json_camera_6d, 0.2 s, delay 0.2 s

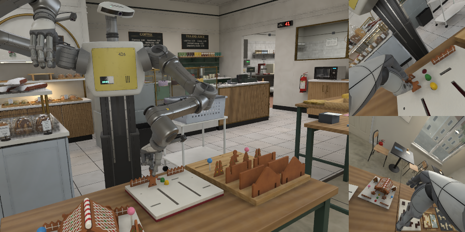R -389 -165 805, 3 98 19, 23 18 -96, 104, tips 9 -10 133, 25 112 135, 7 113 135, -11 113 131. L -90 228 1038, -5 98 20, 57 19 -80, 0, tips 17 -40 134, 18 -58 136, 7 -48 70, -11 -46 62. Base. Camera 1298, -4 -98 -19
{"right": {"position": [-0.389, -0.165, 0.805], "rotation": [0.972, -0.077, 0.221, 0.232, 0.176, -0.957], "gripper": 0.104, "thumb": [0.009, -0.010, 0.133], "index": [0.025, 0.112, 0.135], "middle": [0.007, 0.113, 0.135], "ring": [-0.011, 0.113, 0.131]}, "left": {"position": [-0.090, 0.228, 1.038], "rotation": [0.818, -0.080, 0.569, 0.573, 0.193, -0.796], "gripper": 0.000, "thumb": [0.017, -0.040, 0.134], "index": [0.018, -0.058, 0.136], "middle": [0.007, -0.048, 0.070], "ring": [-0.011, -0.046, 0.062]}, "base": [0.000, 0.000, 0.000]}

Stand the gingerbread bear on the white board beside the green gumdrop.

{"right": {"position": [-0.389, -0.165, 0.805], "rotation": [0.972, -0.077, 0.222, 0.232, 0.176, -0.957], "gripper": 0.104, "thumb": [0.009, -0.010, 0.133], "index": [0.025, 0.112, 0.135], "middle": [0.007, 0.113, 0.135], "ring": [-0.011, 0.113, 0.131]}, "left": {"position": [-0.094, 0.231, 1.036], "rotation": [0.818, -0.128, 0.560, 0.575, 0.187, -0.797], "gripper": 0.000, "thumb": [0.017, -0.049, 0.132], "index": [0.019, -0.049, 0.133], "middle": [0.007, -0.048, 0.070], "ring": [-0.011, -0.046, 0.062]}, "base": [0.000, 0.000, 0.000]}
